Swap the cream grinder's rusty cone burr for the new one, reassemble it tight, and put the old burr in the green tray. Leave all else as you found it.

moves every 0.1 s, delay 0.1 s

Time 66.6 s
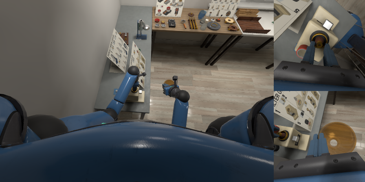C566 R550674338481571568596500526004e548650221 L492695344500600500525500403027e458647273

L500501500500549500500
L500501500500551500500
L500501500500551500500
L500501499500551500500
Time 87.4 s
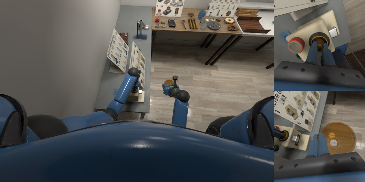C566 R550674338481571568596500526004e548650221 L492699344501600500577500436027e457647272

L500500499
L500500500500503501500
L501500500500522501500
L501500500500541500500
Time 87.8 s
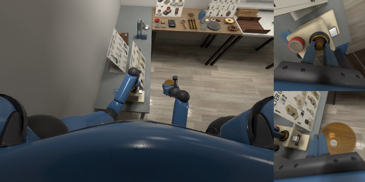C566 R550674338481571568596500526004e548650221 L492699344500600500572500431027e458647272

L500500500500549500500
L499500499500551500500
L499500499500551500500
L500500500500551500500
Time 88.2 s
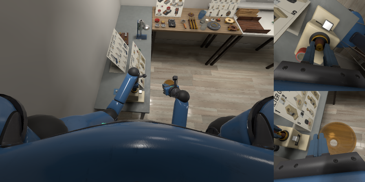C566 R550674338481571568596500526004e548650221 L492699344500600500506500400027e458647272

L500500500500551500500
L500500500500551500500
L500500500500551500500
L500500500500551500500
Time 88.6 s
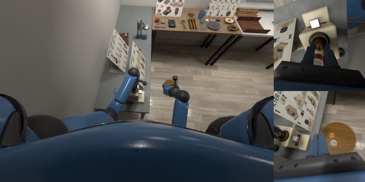C566 R550674338481571568596500526004e548650221 L492699344500600500441500419027e458647272

L500500500500551500500
L500499500500551500500
L500499500500551500500
L500500500500551501500
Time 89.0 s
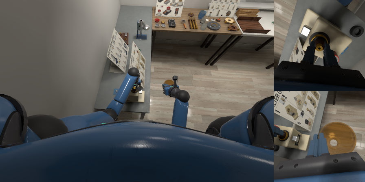C566 R550674338481571568596500526004e548650221 L492699344500600500401500484027e458647272

L500500499500551501500
L500500499500551500500
L500500500500551500500
L500500500500551500500
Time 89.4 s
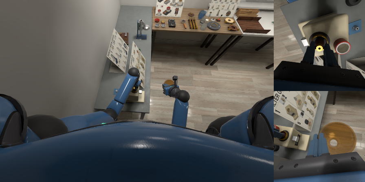C566 R550674338481571568596500526004e548650221 L492699344500600500419500559027e458647272

L500500500500552500500
L499500500500551500500
L500500500500551500500
L500500500500551500500
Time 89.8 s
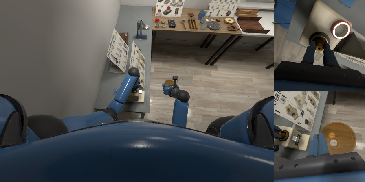C566 R550674338481571568596500526004e548650221 L492699344500600500494500600027e458647272

L500500500500551500500
L500500500500551500500
L500500499500551500500
L500499499501551500500
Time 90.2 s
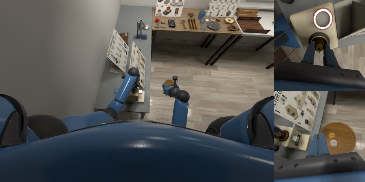C566 R550674338481571568596500526004e548650221 L492700344500600500567500575027e458647272

L500499500501551500500
L500500500500548500500
L500500500500530500500
hold
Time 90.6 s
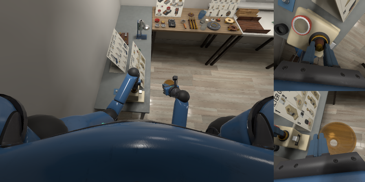C566 R550674338481571568596500526004e548650221 L492700344500600500599500517027e458647272

hold
L500500500500500500482
hold
hold
hold
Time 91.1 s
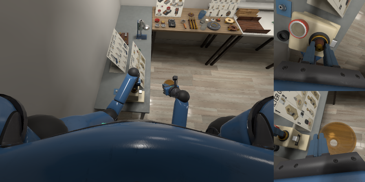C566 R550674338481571568596500526004e548650221 L492700344500600500600500508024e458647272

hold
hold
L500499500500496500500
L500499500500478500500
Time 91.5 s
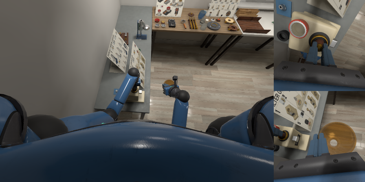C566 R550674338481571568596500526004e548650221 L492700344500600500600500509016e458647272

L500498500500459500500
L500498500500450500500
L500497500500449500500
L500497500500449500500
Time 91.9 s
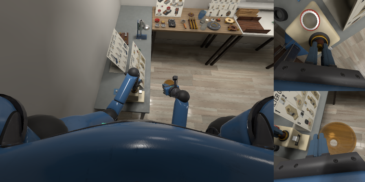C566 R550674338481571568596500526004e548650221 L492700344500600500576500565016e458647272

L500497500500449500500
L500497500500449500500
L500497500500449500500
L500497500500449500500
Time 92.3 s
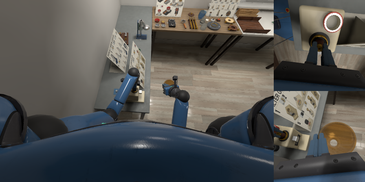C566 R550674338481571568596500526004e548650221 L492700344500600500498500600016e458647272

L500497500500449500500
L500497500500449500500
L500497500500449500500
L500497500500449500500
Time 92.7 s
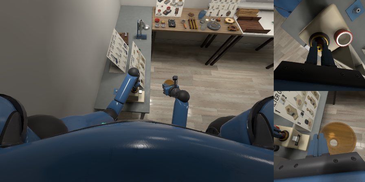C566 R550674338481571568596500526004e548650221 L492700344500600500435500576016e458647272

L500497500500448500500
L500497500500449500500
L500497500500449500500
L500497500500449500500
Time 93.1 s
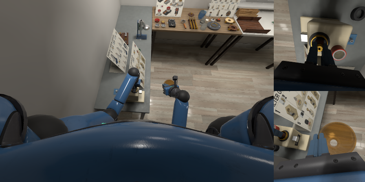C566 R550674338481571568596500526004e548650221 L492699343500600499400500498016e458647272

L500497500501449500500
L500497500501449500500
L500497500500449500500
L500497500500449500500
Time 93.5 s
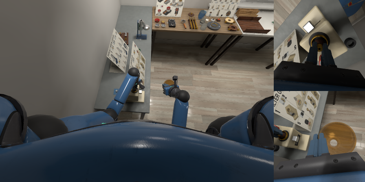C566 R550674338481571568596500526004e548650221 L492699343500600499424499435016e458647272

L500497500501449500500
L500497500501449500500
L500497500500449500500
L500497500500449500500
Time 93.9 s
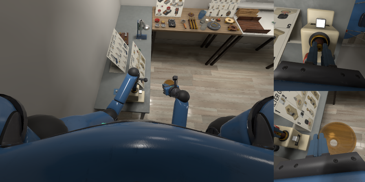C566 R550674338481571568596500526004e548650221 L493699343500600500492500400016e458647272

L500497500500449500500
L500497500500449500500
L500497500500452500500
L500497500500470500500
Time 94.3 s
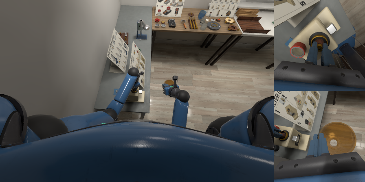C566 R550674338481571568596500526004e548650221 L493699344500600500571500429016e458647272

hold
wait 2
L500497500500500500511
hold
hold
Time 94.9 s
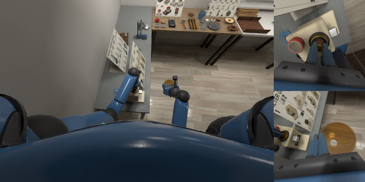C566 R550674338481571568596500526004e548650221 L493699344500600500577500436016e458647272

hold
hold
hold
L499501499500512500500
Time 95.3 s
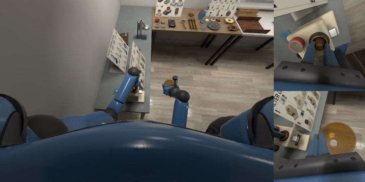C566 R550674338481571568596500526004e548650221 L493699344500600500577500436027e458647272

L499500499500533500500
L500500499500546500500
L500500500500550500500
L500500500500551500500
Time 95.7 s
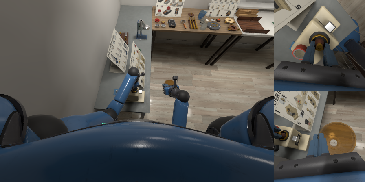C566 R550674338481571568596500526004e548650221 L492699344500600500525500403027e458647272

L500500500500551500500
L500500500500552500500
L500500500500552500500
L500500499500551500500
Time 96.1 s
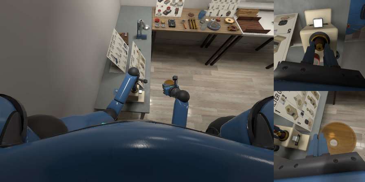C566 R550674338481571568596500526004e548650221 L492699344500600500458500409027e458647272

L500499499500551500500
L500499500500551500500
L500500500500551500500
L500500500500551500500
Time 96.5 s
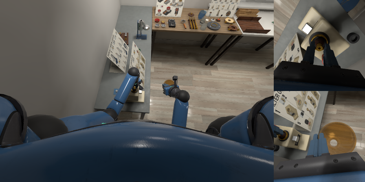C566 R550674338481571568596500526004e548650221 L492699344500600500406500466027e458647272

L500500500500551500500
L500500500500551500500
L500500500500551500500
L500500500500551500500
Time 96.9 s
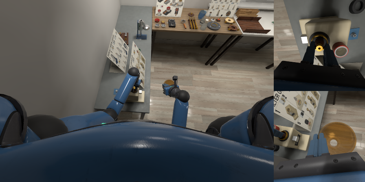C566 R550674338481571568596500526004e548650221 L492699344500600500414500551027e458647272

L500500500500551500500
L500500500500551500500
L500500500500551500500
L499500499500551500500
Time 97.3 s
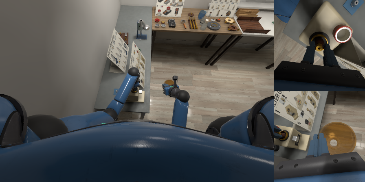C566 R550674338481571568596500526004e548650221 L493699344500600500466500594027e458647272

L499499499500551500500
L500499500500551500500
L500500500501551500500
L500500500501551500500
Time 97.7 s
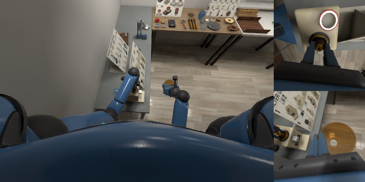C566 R550674338481571568596500526004e548650221 L492699344500600500542500591027e458647272

L500500500500551500500
L500500500500551500500
L500500500500551500500
L500500500500539500500
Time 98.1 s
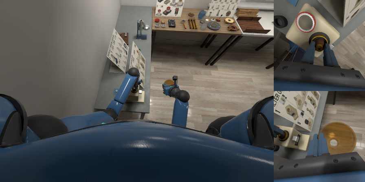C566 R550674338481571568596500526004e548650221 L492699344500600500597500525027e458647272

L500500500500518500500
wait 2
L500499499500500500482
hold
L500500500
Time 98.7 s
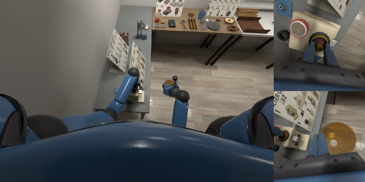C566 R550674338481571568596500526004e548650221 L492699344500600500600500509027e458647272

hold
hold
hold
L500499500500488500500
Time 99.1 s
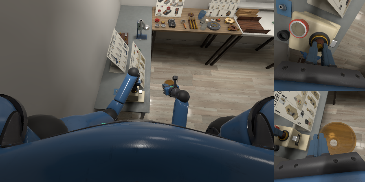C566 R550674338481571568596500526004e548650221 L492699344500600500600500509016e458647272

L500499500500467500500
L500498500500454500500
L500497500500450500500
L500497500500449500500
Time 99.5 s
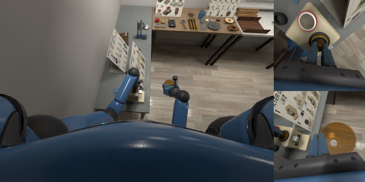C566 R550674338481571568596500526004e548650221 L492699344500600500582500557016e458647272

L500496500500449500500
L500496500500449500500
L500495500500449500500
L500495500500448500500
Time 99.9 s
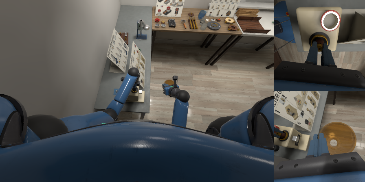C566 R550674338481571568596500526004e548650221 L492699343500600500518500598016e458647272

L500495500500448500500
L500495500500449500500
L500495500500449500500
L500495500500449500500
